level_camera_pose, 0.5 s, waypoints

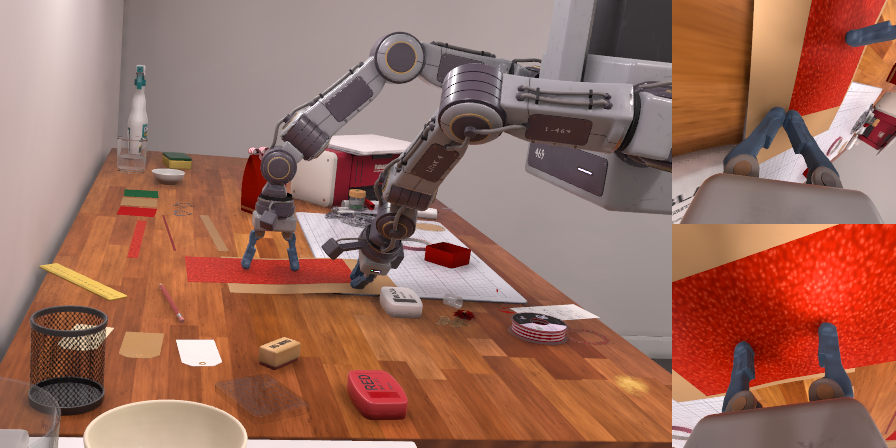R -74 423 1466, 0 100 0, -98 0 -20, 72. L 82 416 1400, -24 78 57, -11 -61 78, 0. Base. Camera 439, 2 23 97, 99 -10 0
R482606617500600500402500480072 L521604600476578557489439578000 B500500500

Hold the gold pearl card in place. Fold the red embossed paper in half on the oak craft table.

R482607617500600500402500480062 L521605600476579557488440579000
